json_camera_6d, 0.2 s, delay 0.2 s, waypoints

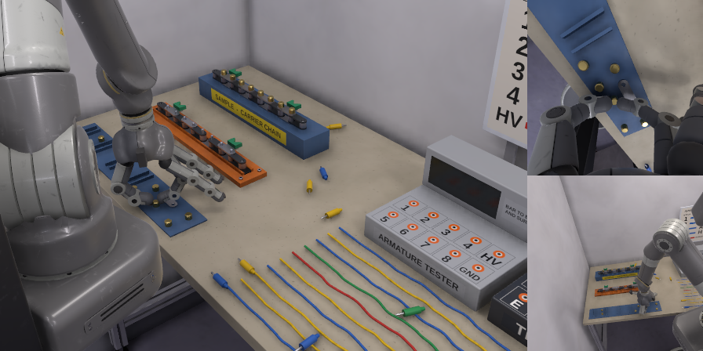R -211 50 1283, 9 83 55, 99 -14 5, 6, tips 0 -17 159, 30 125 157, 0 13 161, -30 124 157. Camera 1557, -3 -83 -55
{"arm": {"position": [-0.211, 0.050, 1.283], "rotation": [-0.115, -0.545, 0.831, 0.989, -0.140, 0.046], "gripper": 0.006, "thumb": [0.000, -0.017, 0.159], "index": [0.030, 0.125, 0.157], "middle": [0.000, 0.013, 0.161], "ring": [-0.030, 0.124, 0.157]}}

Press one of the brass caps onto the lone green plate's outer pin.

{"arm": {"position": [-0.211, 0.051, 1.284], "rotation": [-0.104, -0.544, 0.832, 0.990, -0.136, 0.035], "gripper": 0.000, "thumb": [0.000, -0.009, 0.154], "index": [0.030, 0.112, 0.167], "middle": [0.000, 0.001, 0.153], "ring": [-0.030, 0.112, 0.167]}}
